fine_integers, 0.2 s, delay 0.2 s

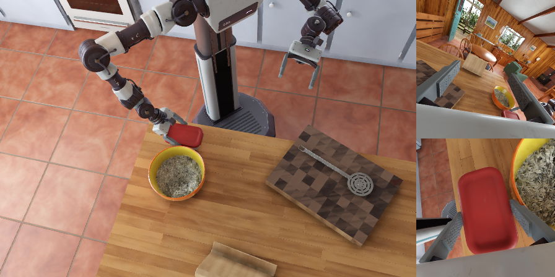R 275 -406 77, 39 40 -83, 71 -71 0, 97. L 502 4 429, 63 -78 -7, -74 -62 25, 104. Camera 1129 -603 1679, -43 16 -89, 51 85 -9
27460,-40598,7716,-25910,-10692,-7921,9661,50169,357,42922,17849,-5908,14687,10400

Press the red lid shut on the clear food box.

27299,-40435,6728,-25905,-10691,-7928,8500,50148,382,42913,17835,-5903,14699,10400
